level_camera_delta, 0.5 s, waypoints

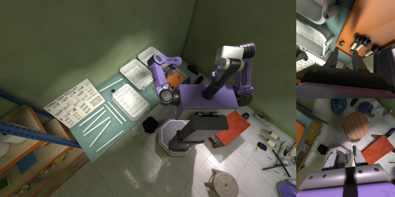R 598 1095 728, 0 98 18, 100 0 -1, 44. L 153 1142 802, -44 87 -24, 82 28 -50, 44. Base. Camera 1259, -2 90 44, 100 2 0

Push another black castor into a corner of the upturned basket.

R500500500 L574524505470525485500 B500500500
